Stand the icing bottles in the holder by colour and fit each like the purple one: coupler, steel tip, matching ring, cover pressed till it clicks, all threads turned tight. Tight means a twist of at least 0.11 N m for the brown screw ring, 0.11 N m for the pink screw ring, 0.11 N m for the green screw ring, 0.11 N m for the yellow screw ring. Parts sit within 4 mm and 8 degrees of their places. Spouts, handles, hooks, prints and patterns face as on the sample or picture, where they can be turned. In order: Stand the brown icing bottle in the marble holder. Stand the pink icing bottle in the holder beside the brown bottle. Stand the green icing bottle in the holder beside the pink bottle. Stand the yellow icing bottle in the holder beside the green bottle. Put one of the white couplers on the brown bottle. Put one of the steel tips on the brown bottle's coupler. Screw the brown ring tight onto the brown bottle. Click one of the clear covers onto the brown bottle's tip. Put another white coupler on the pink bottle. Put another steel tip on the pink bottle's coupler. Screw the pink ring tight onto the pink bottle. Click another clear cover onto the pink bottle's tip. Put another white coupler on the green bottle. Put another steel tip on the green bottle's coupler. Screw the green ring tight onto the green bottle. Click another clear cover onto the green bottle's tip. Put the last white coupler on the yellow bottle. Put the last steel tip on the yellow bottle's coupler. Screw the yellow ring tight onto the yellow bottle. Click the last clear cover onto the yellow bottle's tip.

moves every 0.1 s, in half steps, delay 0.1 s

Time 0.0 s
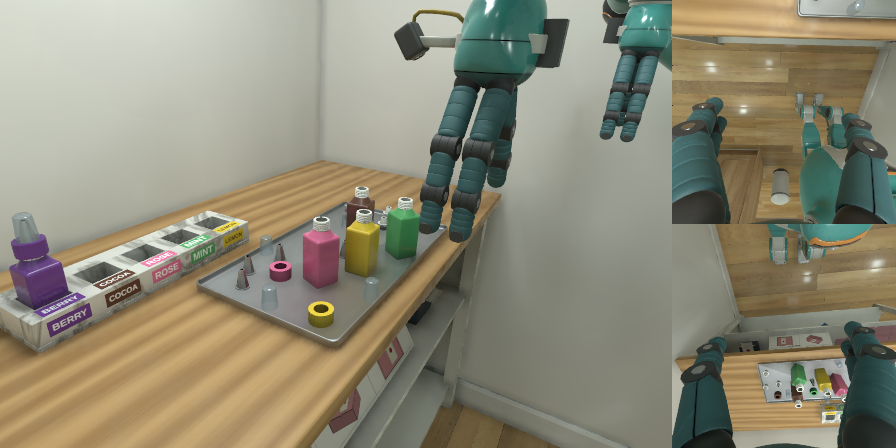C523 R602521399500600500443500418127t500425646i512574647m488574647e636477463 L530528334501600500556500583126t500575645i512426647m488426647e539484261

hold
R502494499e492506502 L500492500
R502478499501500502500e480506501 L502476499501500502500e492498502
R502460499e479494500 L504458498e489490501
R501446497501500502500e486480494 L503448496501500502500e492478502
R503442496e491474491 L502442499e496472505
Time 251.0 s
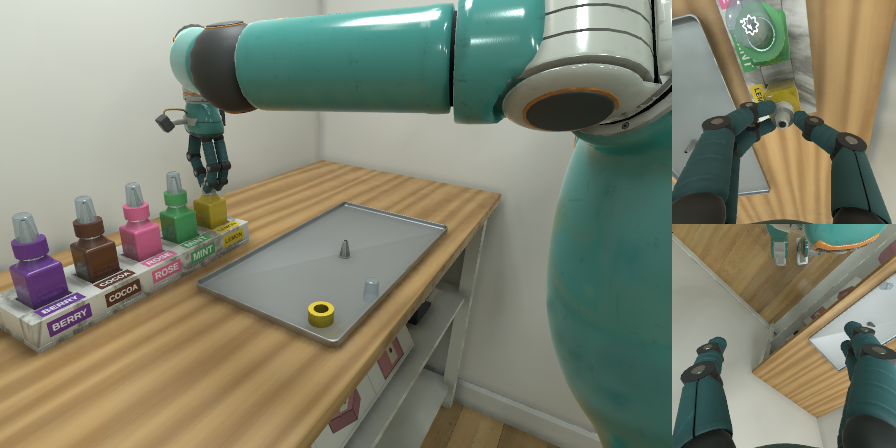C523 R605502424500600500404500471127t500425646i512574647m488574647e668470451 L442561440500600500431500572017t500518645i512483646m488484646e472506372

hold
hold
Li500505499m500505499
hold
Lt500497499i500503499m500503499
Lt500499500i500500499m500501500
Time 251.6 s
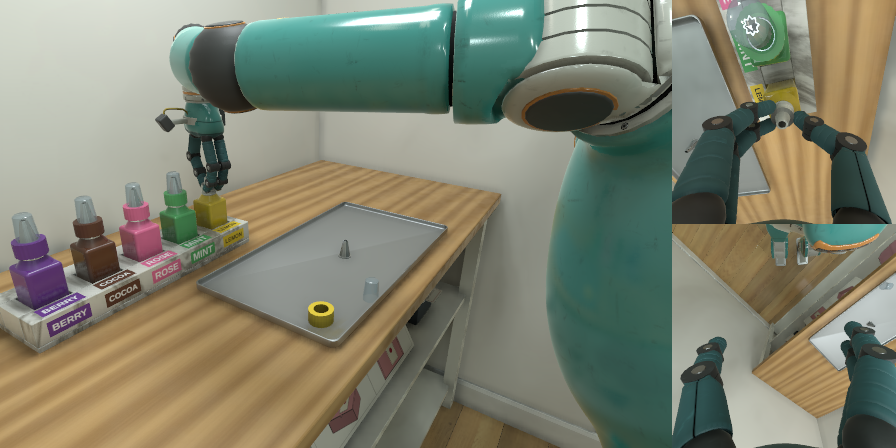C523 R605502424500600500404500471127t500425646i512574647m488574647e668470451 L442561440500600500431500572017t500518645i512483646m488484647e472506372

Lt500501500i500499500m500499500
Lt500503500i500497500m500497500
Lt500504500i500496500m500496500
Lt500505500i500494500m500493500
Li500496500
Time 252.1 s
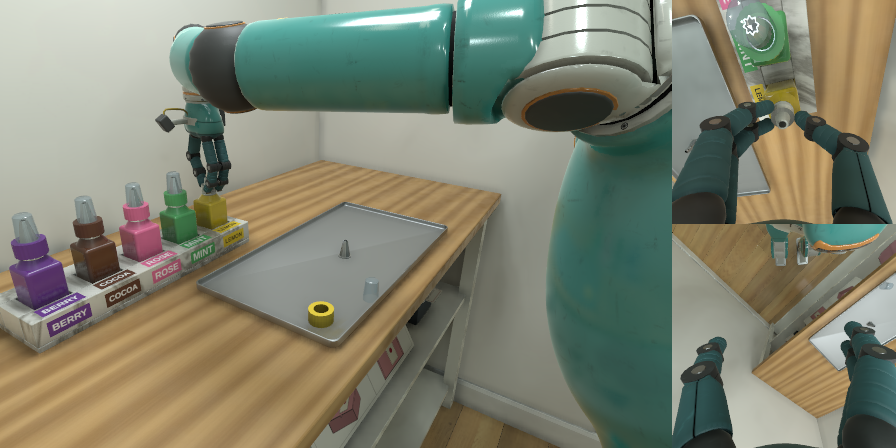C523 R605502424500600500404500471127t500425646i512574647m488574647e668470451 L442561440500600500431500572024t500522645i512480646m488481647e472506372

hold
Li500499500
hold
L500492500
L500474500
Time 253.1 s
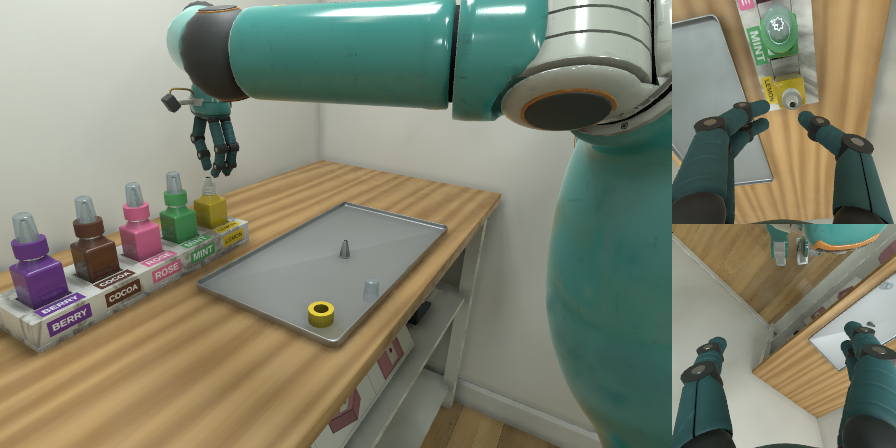C523 R605502424500600500404500471127t500425646i512574647m488574647e668470451 L450553439499600500429500570031t500525645i512477646m488475647e470503367

L590526482499488498500
L596534481500488500500
L596540481502490499500
L596542481501490497500
L596542481499488498500
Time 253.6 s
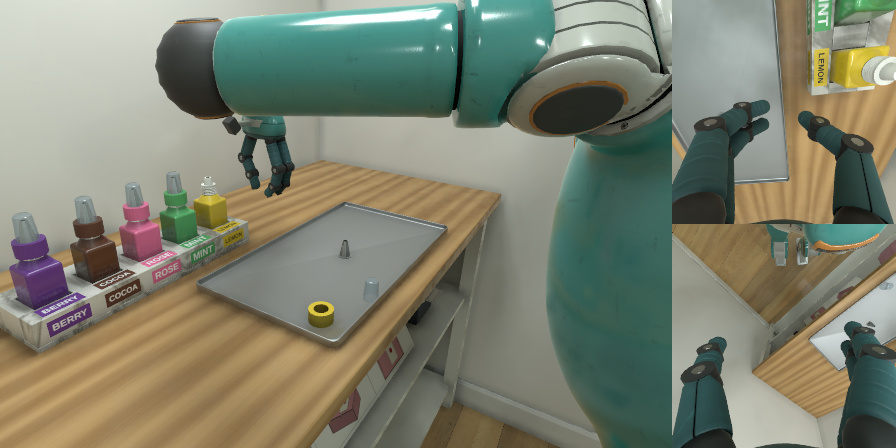C523 R605502424500600500404500471127t500425646i512574647m488574647e668470451 L475562433500600500422500562031t500525645i512477646m488475647e468507359

L596546481499488498500
L594546482500488500500
L589544485500490500500
L580542485499492498500
L565534486499492498500
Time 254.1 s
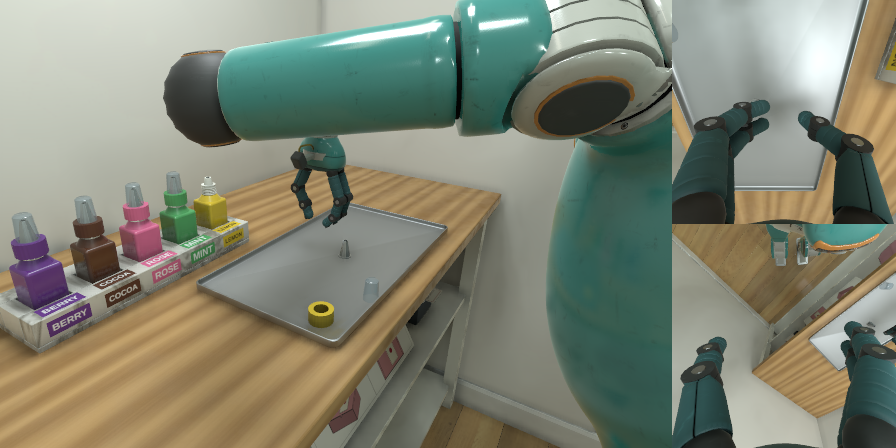C523 R605502424500600500404500471127t500425646i512574647m488574647e668470451 L500574428500600500416500554031t500525645i512477646m488475647e469515361

L549524490502494499500
L531516495502496499500
L514508497
hold
hold
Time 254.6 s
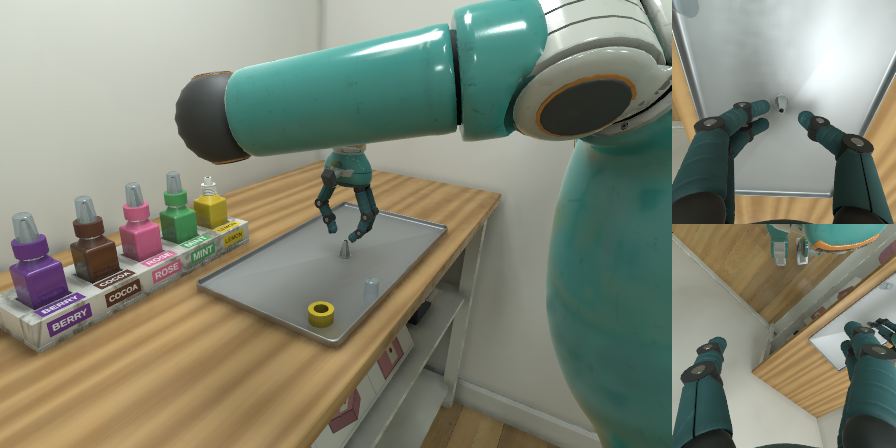C523 R605502424500600500404500471127t500425646i512574647m488574647e668470451 L508578427500600500414500551031t500525645i512477646m488475647e470518362

L500514500t500498500i500502500m500503499
L500526500t500497499
L500534500498500501500t500498500
L500534500t500498500m500503500
L500530500t500501500i500499500m500499500
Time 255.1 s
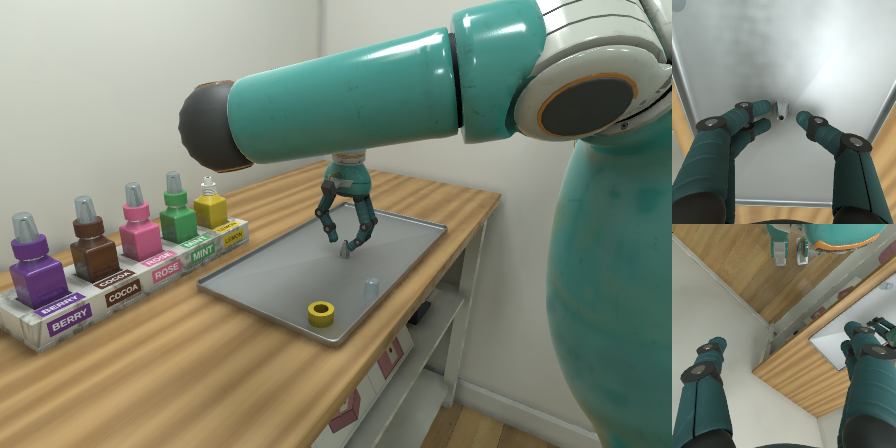C523 R605502424500600500404500471127t500425646i512574647m488574647e668470451 L508584427500600500414500551027t500522645i512478646m488478646e471521362

L500520500t500498500i500502500m500502500
L500510500t500501500i500500501m500499500
hold
hold
hold
Lt500496500i500506499m500504500
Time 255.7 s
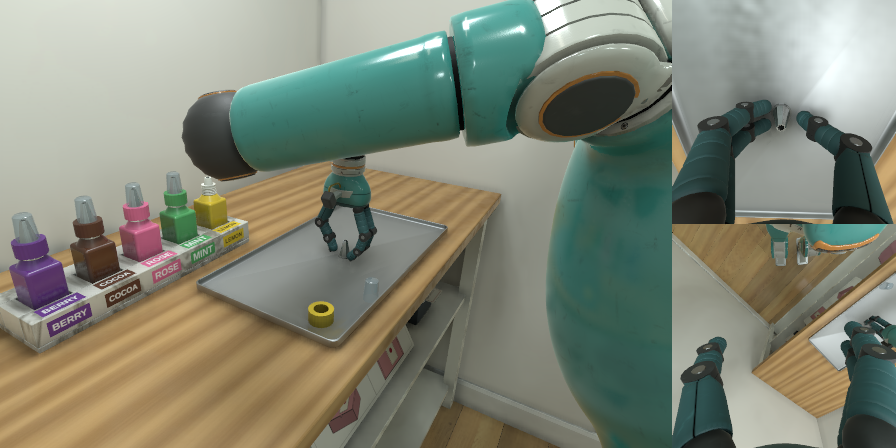C523 R605502424500600500404500471127t500425646i512574647m488574647e668470451 L508587427500600500414500551028t500523645i512478647m488478646e471523362

hold
Li500506499m500504500
Lt500496500i500505500m500504500
Lt500496500i500504500m500504500
Lt500496500i500504500m500504500
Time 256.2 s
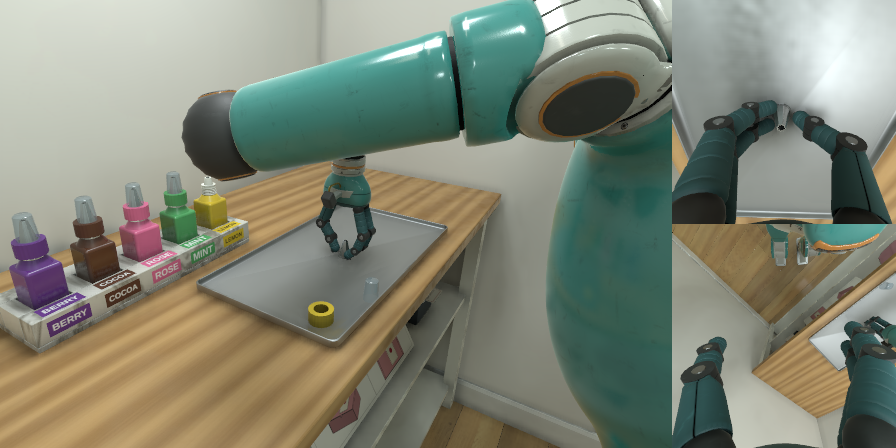C523 R605502424500600500404500471127t500425646i512574647m488574647e668470451 L508587427500600500414500551015t500517645i512486646m488484646e471523362

Lt500496500i500505500m500504500
Lt500496500m500504500
Lt500501500i500499500m500504500
Lm500502500
Lt500497499i500504499m500502499
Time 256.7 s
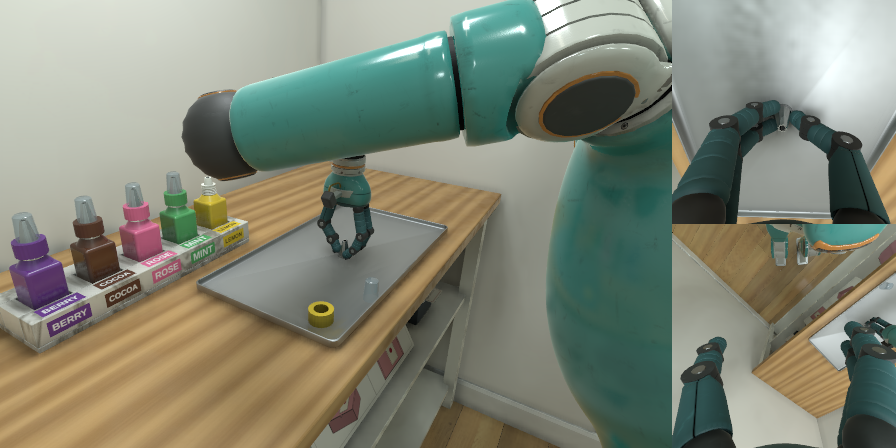C523 R605502424500600500404500471127t500425646i512574647m488574647e668470451 L508587427500600500414500551011t500516645i512487647m488488647e471523362

Lt500492498i500507498m500504498
Lt500494499i500505499m500502499
Lt500496499
L498492501i500506497
L495476503t500495498i500507497m500502499
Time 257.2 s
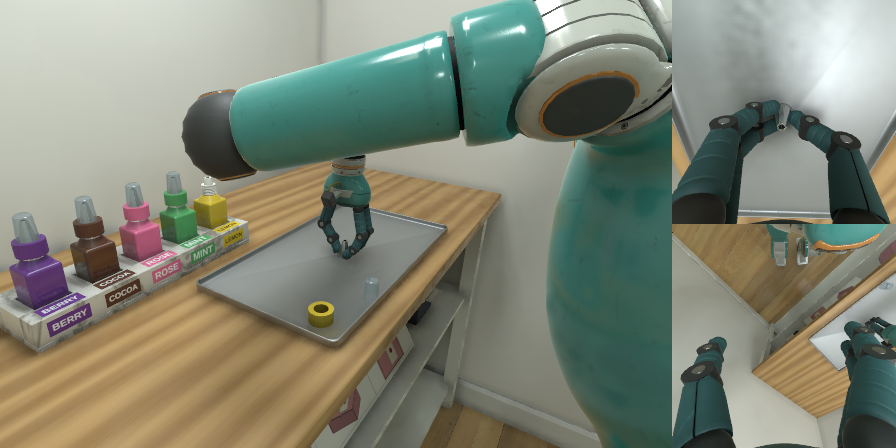C523 R605503424500600500404500471127t500425646i512574647m488574647e668470451 L508586427500600500414500551008t500514645i512488647m488489646e471522362

L480460506m500503499
L462452509t500494498
L442448510
L428444513
L421442517
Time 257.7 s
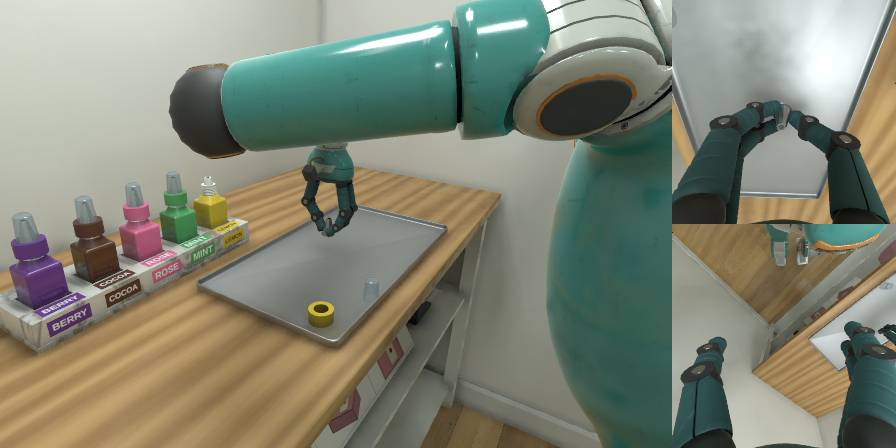C523 R605502424500600500404500471127t500425646i512574647m488574647e668470451 L496573429500600500414500551007t500513645i512489646m488489646e469514360

L419444518
L416446517
L414450518500500500500
L414454518
L412456517500500500500i500506498
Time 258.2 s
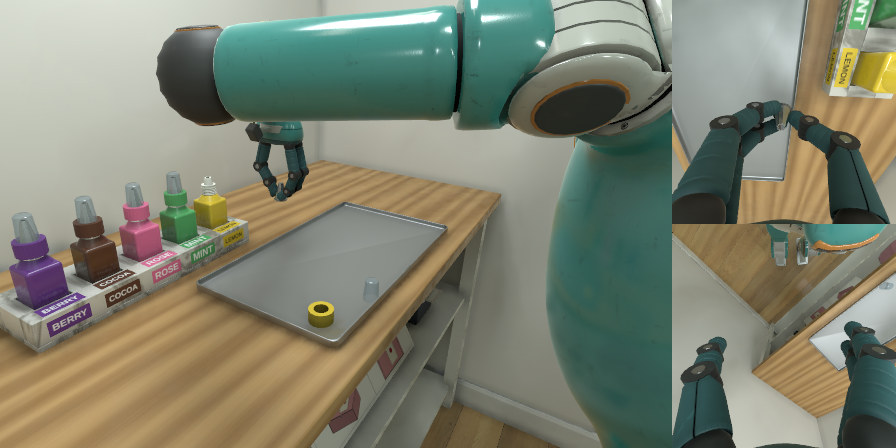C523 R605502424500600500404500471127t500425646i512574647m488574647e668470451 L473559434500600500414500551007t500513645i512489646m488489646e468506360

L410460518t500494497
L408466519t500493497i500507498m500503499
L414476518i500508497m500504499
L422486516t500493497
L435494514i500509497
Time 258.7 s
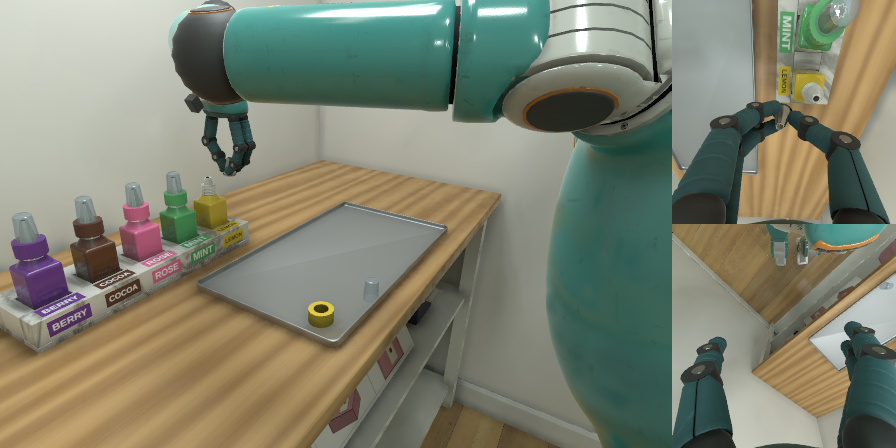C523 R605502424500600500404500471127t500425646i512574647m488574647e668470451 L449551439501600500414501551006t500513645i512489647m488490646e470503369

L453502509
L473504505
L489502501
hold
L500500500
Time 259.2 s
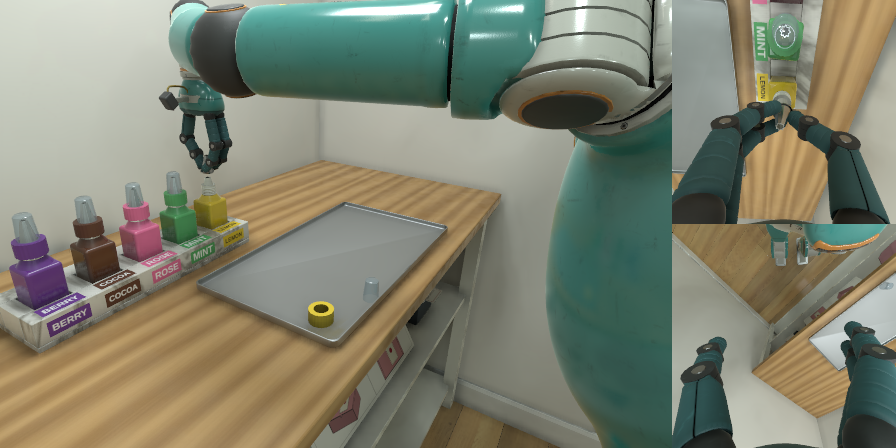C523 R605502424500600500404500471127t500425646i512574647m488574647e668470451 L442551441500600500414500551006t500513645i512489647m488490646e472502373

hold
L500502500
L500508500
L502512499
L503512501
L500510500
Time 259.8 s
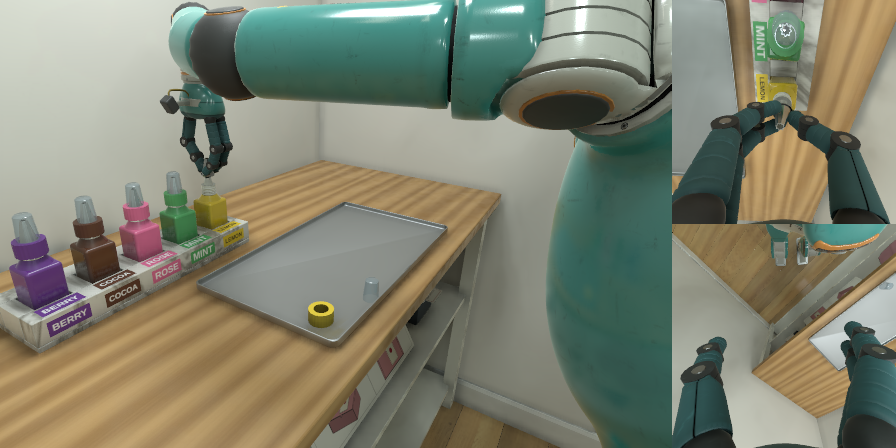C523 R605502424500600500404500471127t500425646i512574647m488574647e668470451 L442553441500600500414500551006t500513645i512489647m488490646e472503372

L500510500
L500512500
L500512500
L500512500
L500512500
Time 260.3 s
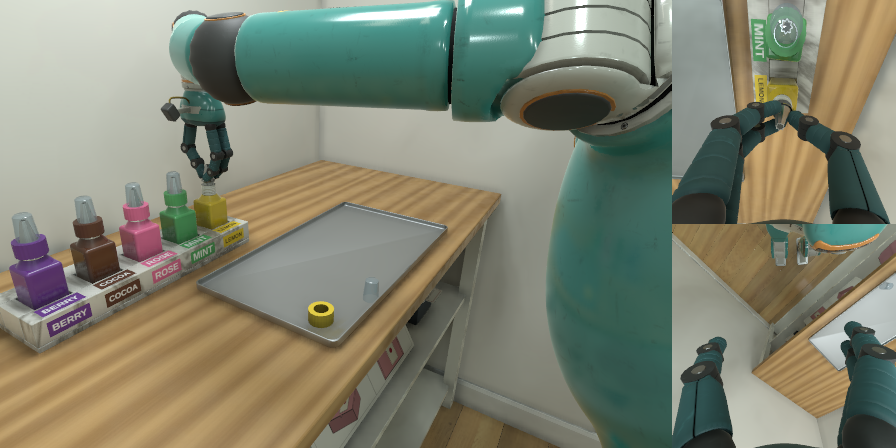C523 R605502424500600500404500471127t500425646i512574647m488574647e668470451 L442556441500600500414500551006t500513645i512489647m488490646e472504372

L500512500
L500512500
L500500500
hold
Lt500492497m500502500
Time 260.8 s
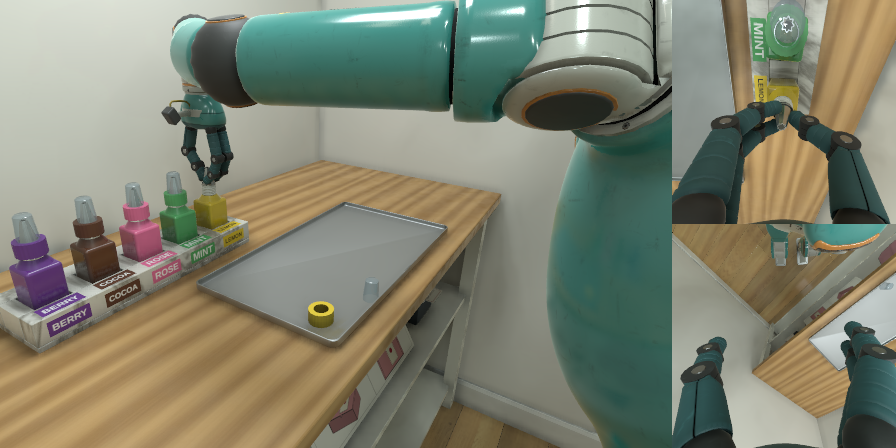C523 R605503424500600500404500471127t500425646i512574647m488574647e668470451 L442557441500600500414500551006t500513645i512490647m488490646e472505372

hold
hold
hold
L500500500t500496498i500505498m500501499
L500498500t500499500i500501500m500500499
Lt500501500i500499500m500499500
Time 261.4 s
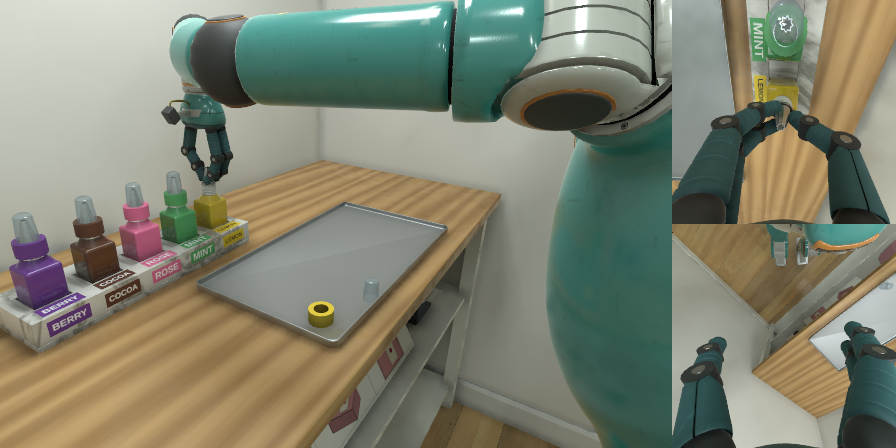C523 R605502424500600500404500471127t500425646i512574647m488574647e668470451 L442557441500600500414500551007t500513645i512489647m488490646e472504372

L500494500t500503500i500497500m500497500
L500478500t500504500i500496500m500496501
L502460499t500507500i500491500m500491501
L506454495500498500500t500515500i500484499m500484500
L511458487500496500500i500485499m500484500
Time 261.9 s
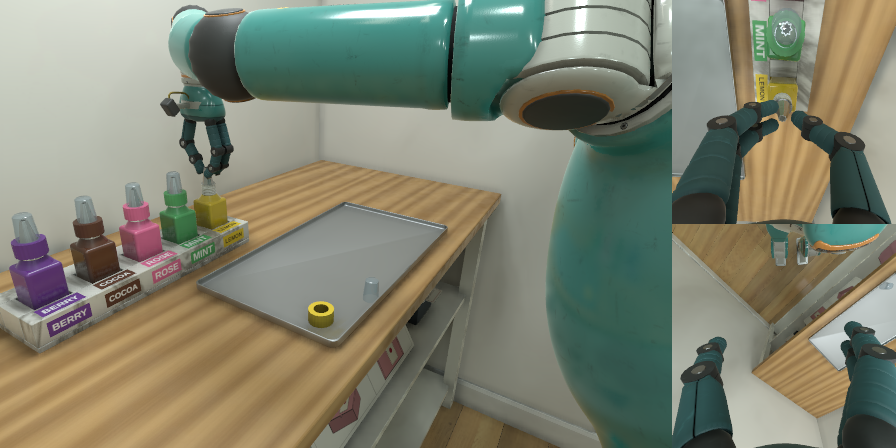C523 R605502424500600500404500471127t500425646i512574647m488574647e668470451 L443551441500600500414500551019t500519645i512483647m488484647e472501372

L526480468500490500500t500510500i500489500
L541500449500484500500
L553518434500480500500
L561526427499478498500i500499500
L565534425499476498500
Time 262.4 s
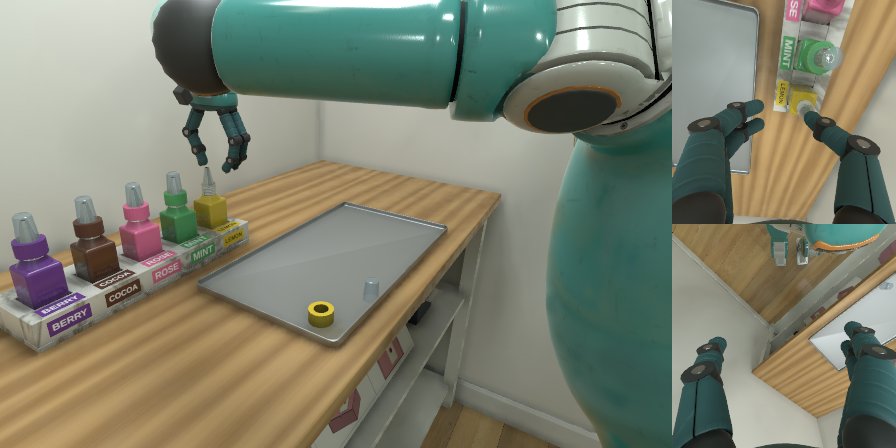C523 R605502424500600500404500471127t500425646i512574647m488574647e668470451 L453550428499600500408499540045t500531645i512470647m488470647e466500353

L565538425501476497500
L563540426501476497500
L563540426499476498500
L561540427500476500500
L561542427500478500500
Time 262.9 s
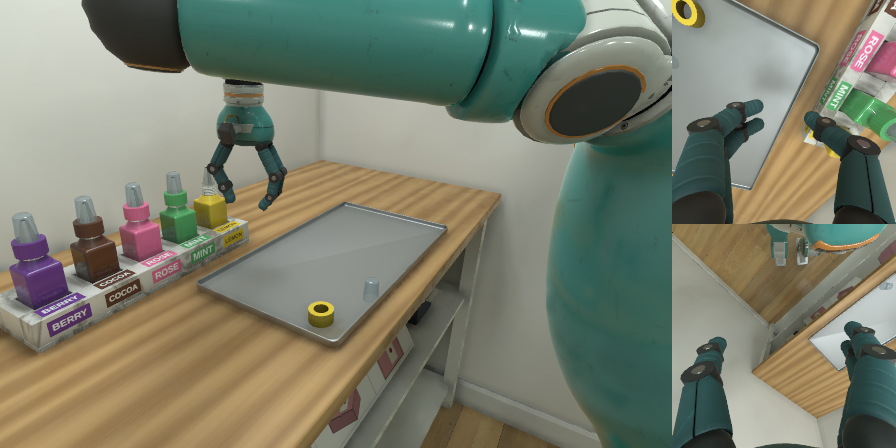C523 R605502424500600500404500471127t500425646i512574647m488574647e668470451 L470560408500600500402500518045t500532645i512469647m488470647e466490332

L561542427501478497500
L563542426501478497500
L561542427499476498500
L560542430499476498500
L556538434500480500500
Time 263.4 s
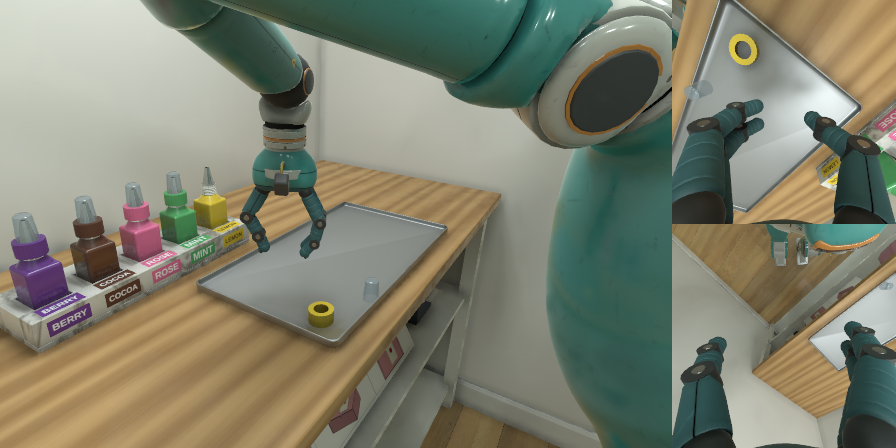C523 R605502424500600500404500471127t500425646i512574647m488574647e668470451 L487571387500600500400500496045t500532645i512469647m488470647e470477324

L547530444500484500500
L537522458499486498500
L525514471499490498500
L513506486
L503502496
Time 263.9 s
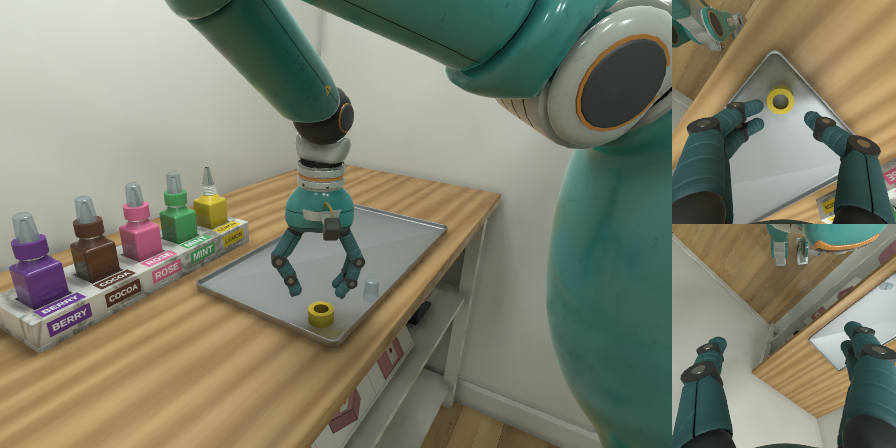C523 R605502424500600500404500471127t500425646i512574647m488574647e668470451 L498578375500600500401500483045t500532645i512469647m488470647e471473323

hold
hold
L500512500
L499524498
L499532498500498500500
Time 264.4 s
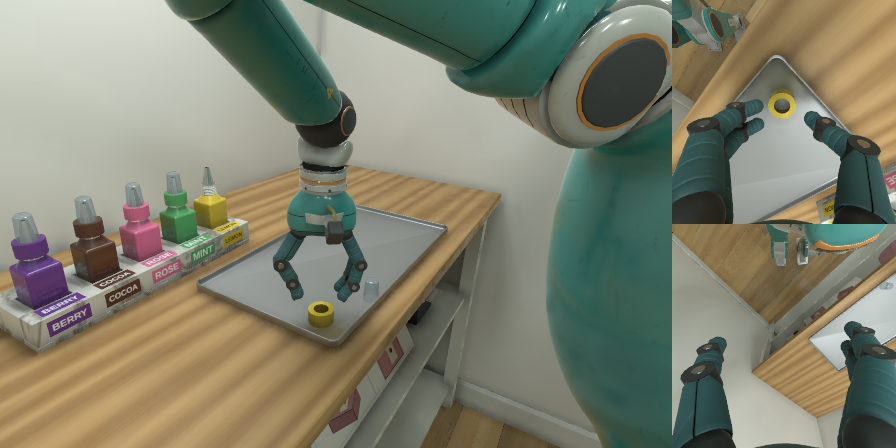C523 R605502424500600500404500471127t500425646i512574647m488574647e668470451 L498579375500600500401500483045t500532645i512469647m488470647e470476323

L500534500
L502528499
L500520500
L500510500
hold
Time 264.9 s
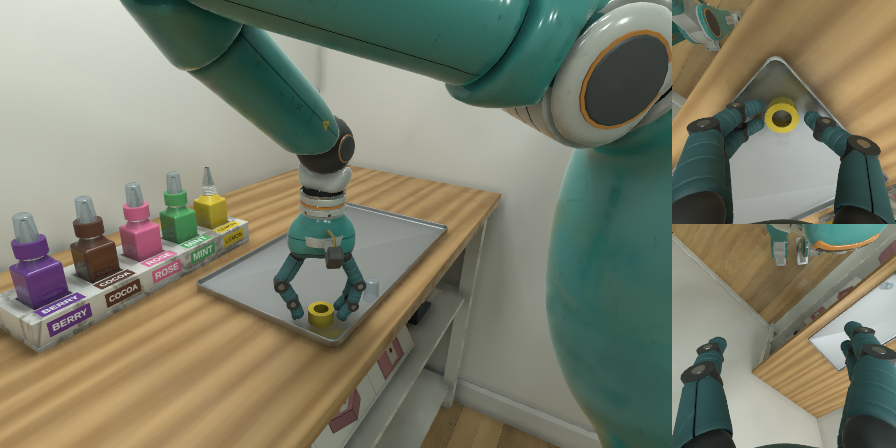C523 R605502424500600500404500471127t500425646i512574647m488574647e668470451 L498587375501600500402500482045t500532645i512469647m488470647e468483323

hold
Lt500495500i500505500m500505500
hold
Lt500495500i500505500m500505500
Lt500495500i500505500m500505500
Lt500495500i500505500m500505500
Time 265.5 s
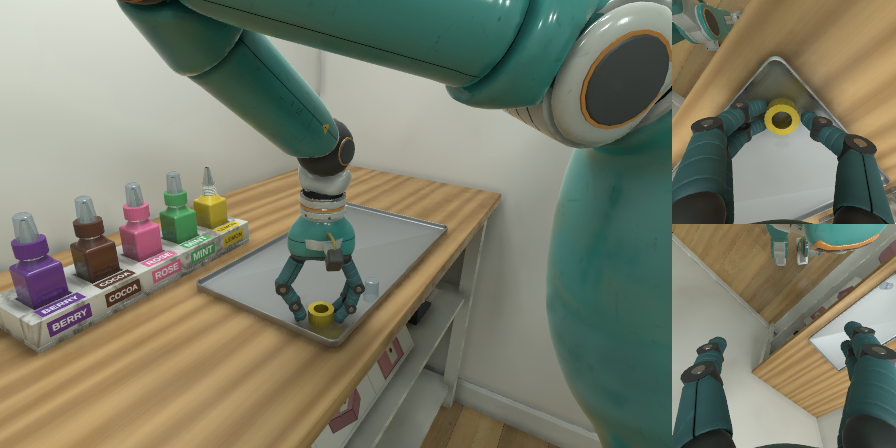C523 R605502424500600500404500471127t500425646i512574647m488574647e668470451 L498587375500600500402500482034t500526645i512475647m488475647e468483323

Lt500495500i500505500m500505500
Lt500499500i500501500m500501500
Lt500495499i500504499m500504499
Lt500490496i500507497m500507497
Lt500486495i500510497m500510497
L498490501
L496474505501498502500t500487496i500511497m500510497
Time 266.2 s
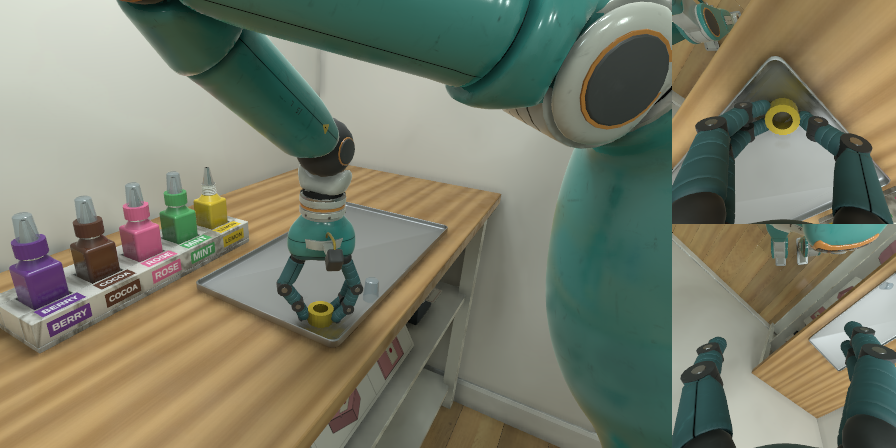C523 R605502424500600500404500471127t500425646i512574647m488574647e668470451 L498586375500600500402500482028t500523645i512477646m488478646e468482323

L486458516501494502500
L471448535500488500500
L455444553500482500500
L446442565500478500500
L443444568502476499500
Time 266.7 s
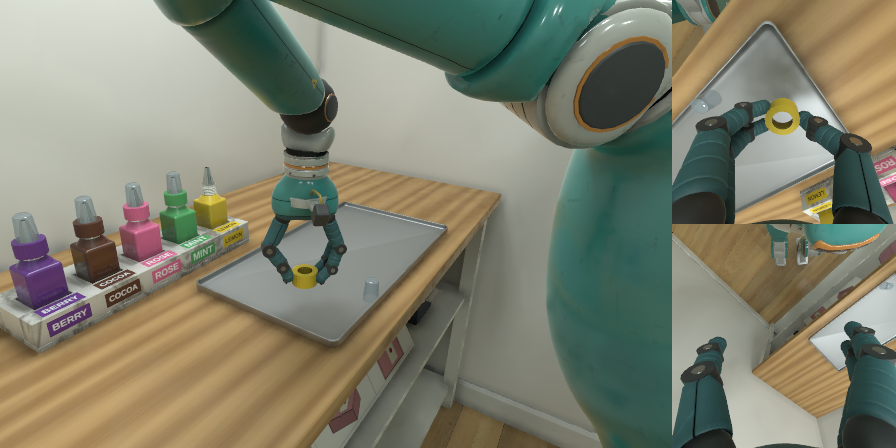C523 R605502424500600500404500471127t500425646i512574647m488574647e668470451 L488572386500600500405500470028t500523645i512478646m488478646e470477324

L440446570502476499500
L438450571500476500500
L439452573500474500500
L437454574500474500500e482554548
L437456574500474500500e489550560
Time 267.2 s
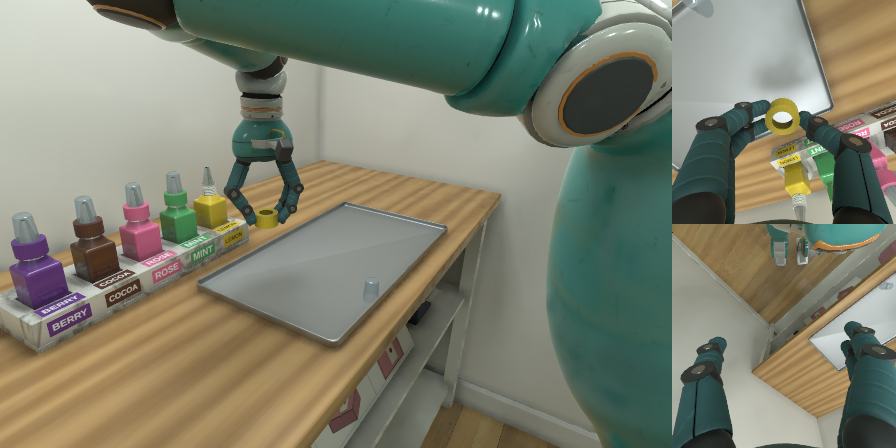C523 R605502424500600500404500471127t500425646i512574647m488574647e668470452 L472558405501600500414501448028t500523645i512478646m488478646e466489332

L436460576500472500500
L436458576501472502500
L435470575498474501500
L433468578499474503500
L435474575501474502500
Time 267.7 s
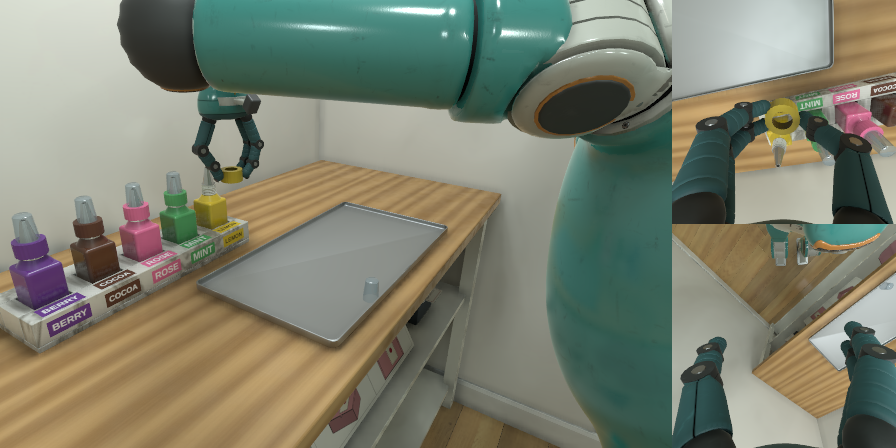C523 R605503424500600500404500471127t500425646i512574647m488574647e668470451 L454548427501600500430500429028t500523645i512478646m488478646e466500354

L442482566501476502500
L454488554501480502500
L466496538499486503500
L476504524499492503500
L489512510501496502500
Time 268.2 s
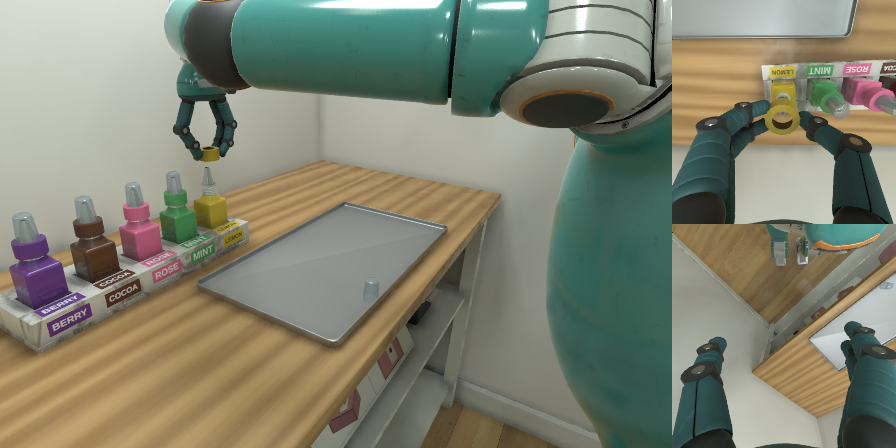C523 R605502424500600500404500471127t500425646i512574647m488574647e668470451 L443545440501600499442500418028t500523645i512478646m488478646e472500373

L496512502
L497508499501500502500
L500502500501500502500
hold
hold
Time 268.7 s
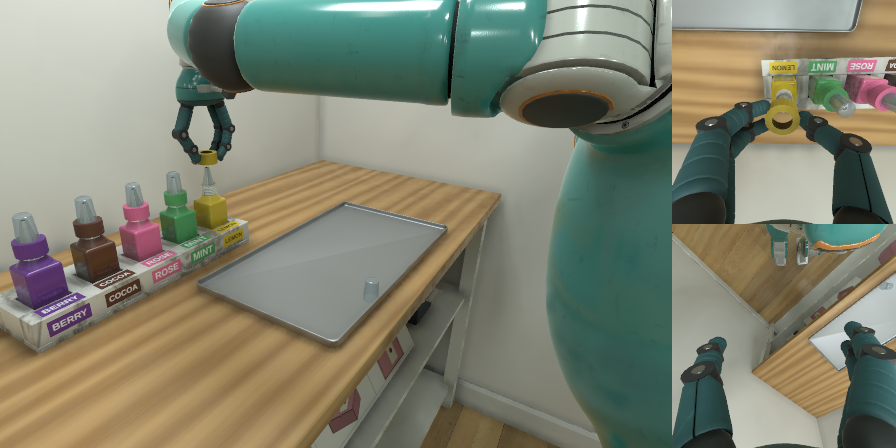C523 R605502424500600500404500471127t500425646i512574647m488574647e668470451 L443547440500600500443500418028t500523645i512478646m488478646e472500372

L497512499
L497526499
L497534499
L500534500
L500532500
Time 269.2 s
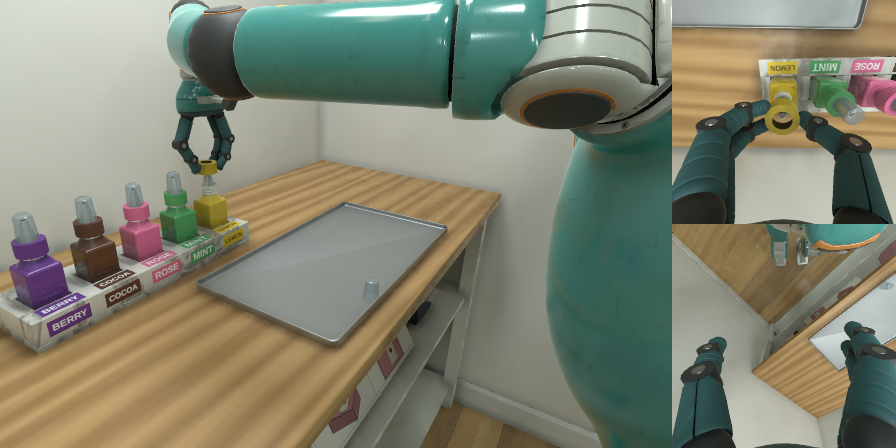C523 R605502424500600500404500471127t500425646i512574647m488574647e668470451 L442553440500600500443500418028t500523645i512478646m488478646e472503372

L500532500
L500528500
L500520500
L500510500
hold
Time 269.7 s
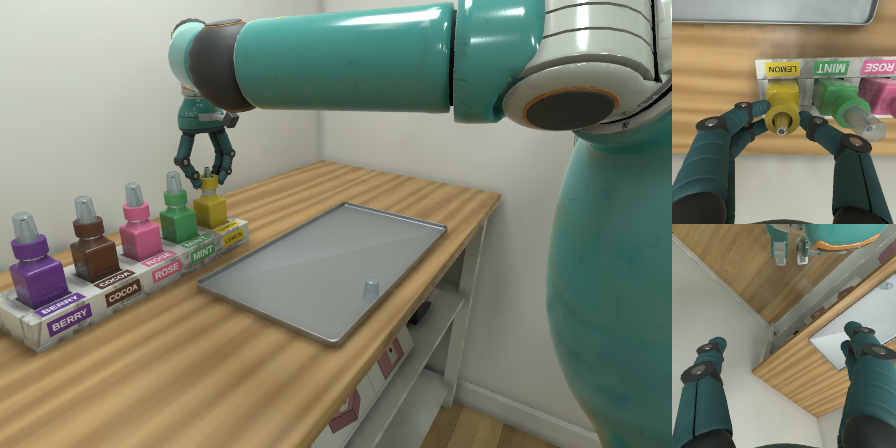C523 R605502424500600500404500471127t500425646i512574647m488574647e668470451 L442559440500600501443500418028t500523645i512478646m488478646e472506371

hold
L500506500498544501500t500485495i500512497m500512497
L500506500498590501500t500480492i500516495m500516495
L500506500500608500500t500479492i500517495
L500506500499606498500m500516495
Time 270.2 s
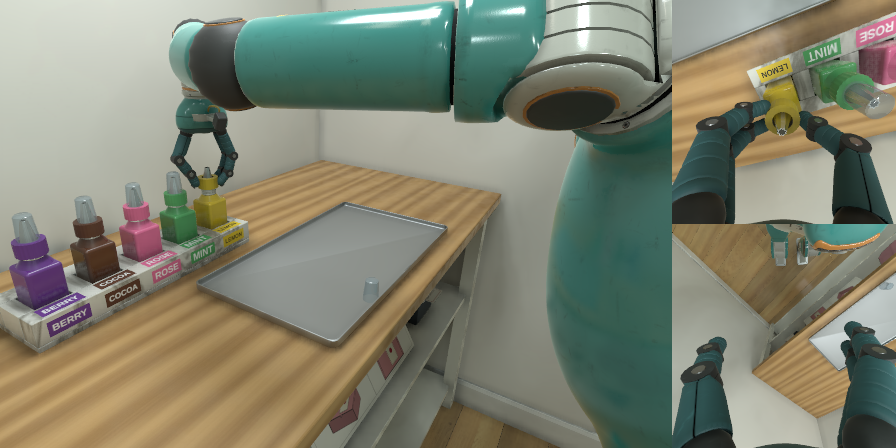C523 R605503424500600500404500471127t500425646i512574647m488574647e668470451 L442559440500600501410500457027t500522645i512478646m488478646e472505371

L499506498497608499500
L501506497498608501500
L499506498498608501500
L499506498498610501500
L500506500500610500500
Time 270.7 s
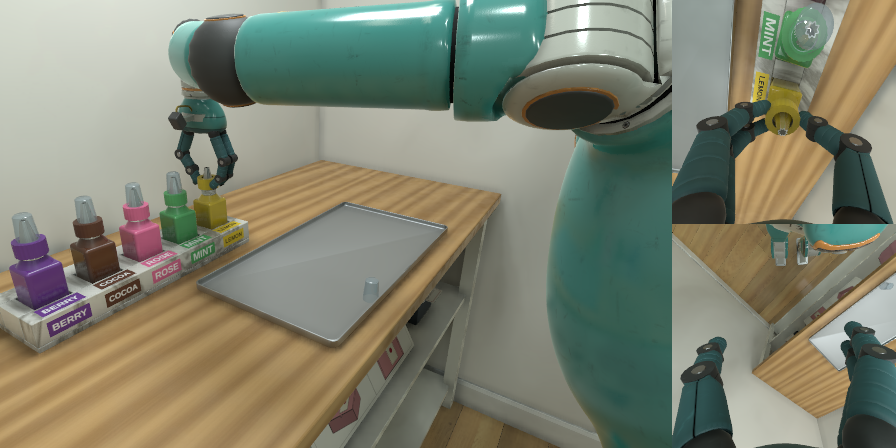C523 R605503424500600500404500471127t500425646i512574647m488574647e668470451 L442559440500600500415500552027t500522645i512478646m488479646e472504372

L499506498500608500500
L499506498498608501500
L499506498498608501500
L499506498498608501500
L498506496498608501500
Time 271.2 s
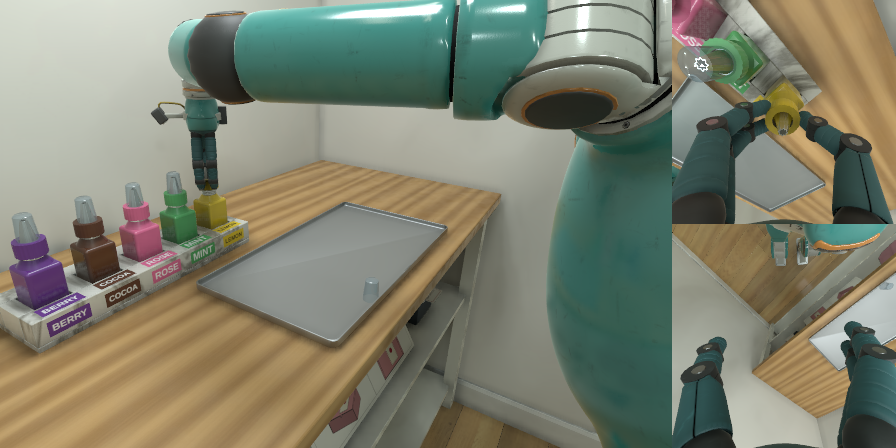C523 R605502424500600500404500471127t500425646i512574647m488574647e668470451 L443559440500600500498500600027t500522645i512478646m488479646e472503371

L498506496500610500500
L499506498500610500500
L497506499498608501500
L497506499498606501500
L499506498498608501500
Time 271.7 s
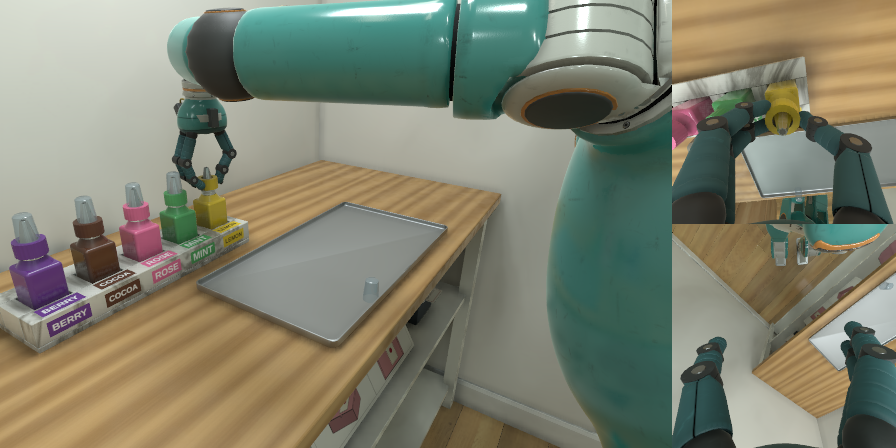C523 R605502424500600500404500471127t500425646i512574647m488574647e668470451 L443559440500600501583500556027t500522645i512478646m488479646e472503371

L496506497498608501500
L496506497498608501500
L497506499500608500500
L497506499500608500500
L497506499498608501500
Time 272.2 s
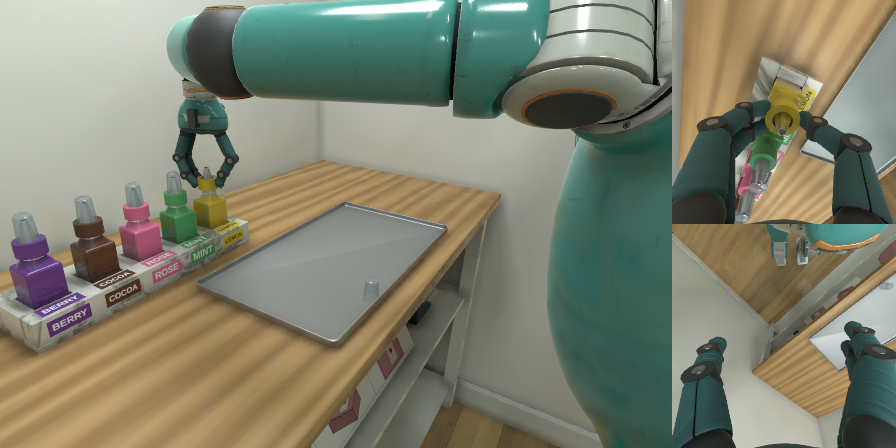C523 R605502424500600500404500471127t500425646i512574647m488574647e668470451 L443559440500600501592500461027t500522645i512478646m488479646e471502371

L497506499498608501500
L497506499498600501500
L497506499500564500500
L498506501500526500500
hold
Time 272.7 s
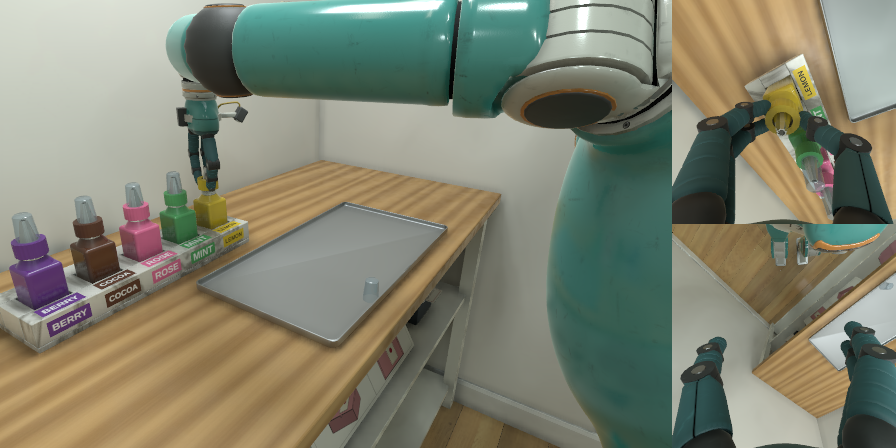C523 R605502424500600500404500471127t500425646i512574647m488574647e668470451 L443560440500600501546500411027t500522645i512478646m488479646e471502371

hold
L498504501t500484494i500512496m500512496
Lt500494498i500504499m500504499
Lt500501500i500499500m500499500
L498504501500492500500t500502500i500498500m500498500
L498506501500456500500t500503500i500497500m500497500
L498506501500416500500t500503500i500496500m500496500
L500502500500398500500
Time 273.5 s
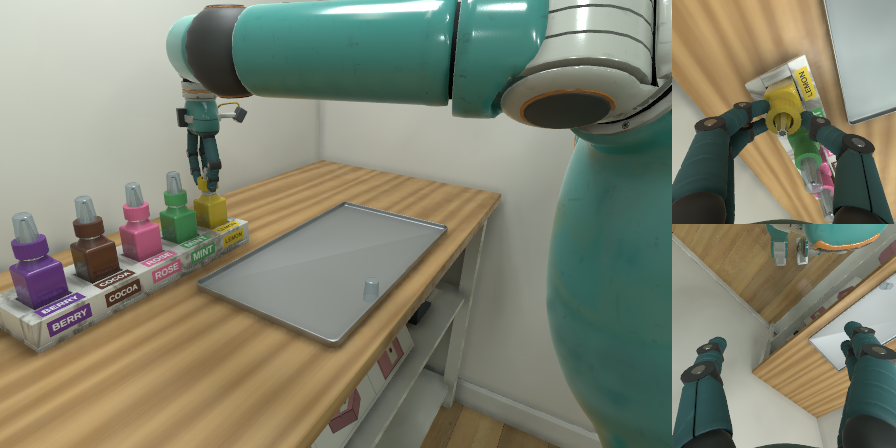C523 R605502424500600500404500471127t500425646i512574647m488574647e668470451 L442560440500600500565500424033t500526645i512476647m488476646e471502371

L500498500500394500500t500502500
L500500500500394500500t500501500
L500500500500392500500
L500502500500392500500t500499500e499510498
L500500500500392500500
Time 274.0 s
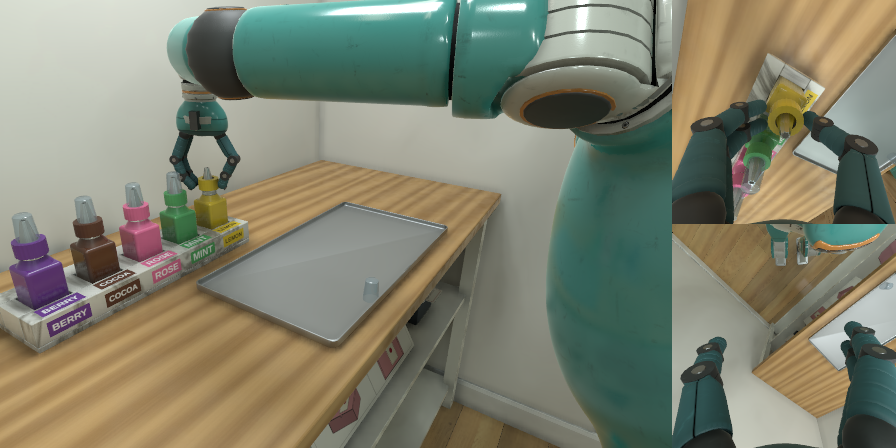C523 R605502424500600500404500471127t500425646i512574647m488574647e668470451 L442560440500600500599500513038t500529645i512473647m488473646e471503371

L500502500500392500500
L498496501501394502500
L500502500500392500500
L500502500502394499500
L500502500500394500500
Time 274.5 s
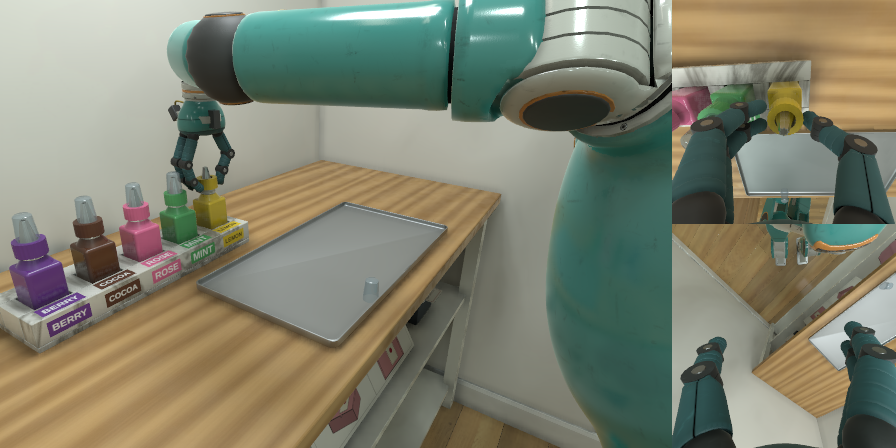C523 R605502424500600500404500471127t500425646i512574647m488574647e668470452 L442560440500600500543500590038t500528645i512473647m488473646e471504371

L499500498500394500500
L500500500500392500500
L500500500500394500500
L500502500500392500500i500499500
L499502498500392500500t500501500m500499500
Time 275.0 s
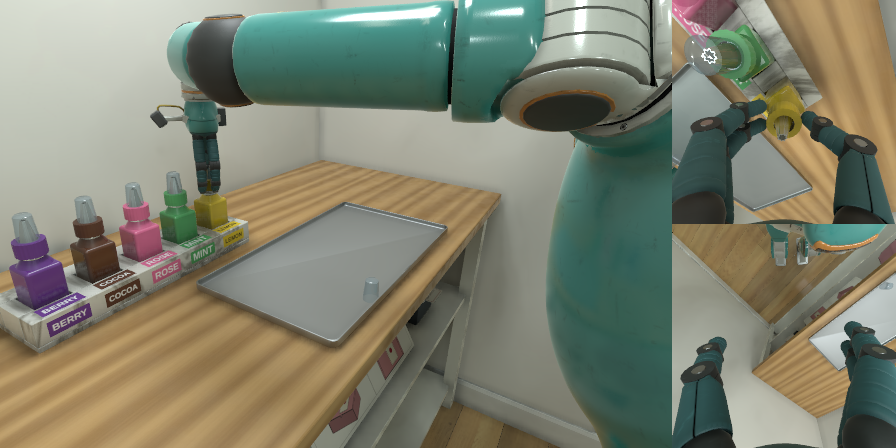C523 R605502424500600500404500471127t500425646i512574647m488574647e668470452 L442560440500600500448500585038t500528645i512473647m488473646e471505371

L500500500500392500500
L500500500500394500500
L500500500500394500500
L500500500500394500500
L502500499500392500500
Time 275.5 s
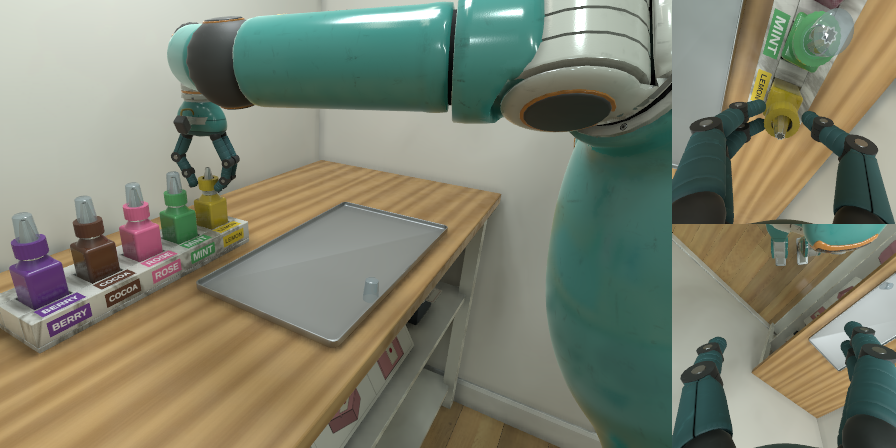C523 R605502424500600500404500471127t500425646i512574647m488574647e668470452 L442560440500600500400500502039t500529645i512472647m488473646e471505371

L502500499500394500500
L500500500500394500500
L500500500500400500500
L500502500500436500500
hold
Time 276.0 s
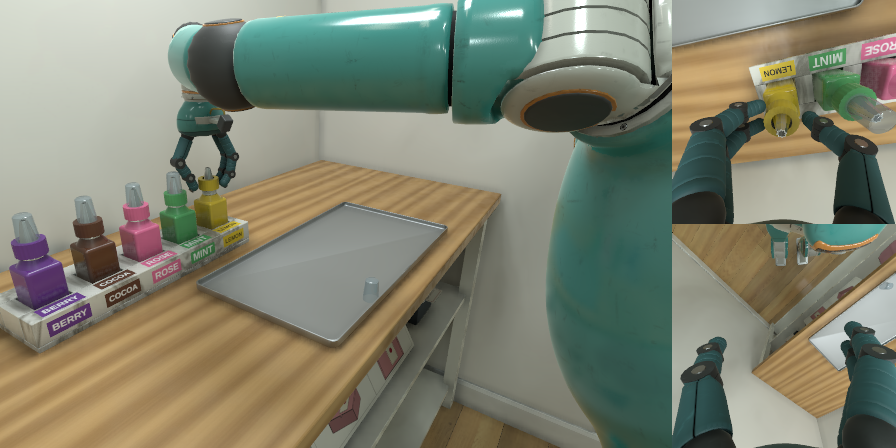C523 R605502424500600500404500471127t500425646i512574647m488574647e668470452 L442560440500600500440500420039t500529645i512472647m488473646e472506371

hold
L500500500500500500500
hold
Lt500496500i500504500m500504500
L500496500i500505500
L500492500t500495500i500505500m500504500
Lt500496500i500505500m500504500
